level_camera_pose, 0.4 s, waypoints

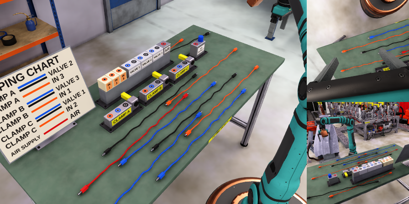R 556 583 1119, 0 100 0, -72 0 -70, 110. Base. Camera 908, 0 67 74, 100 0 0
R639646530500600500428500430110 B500500500

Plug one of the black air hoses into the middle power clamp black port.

B549443501
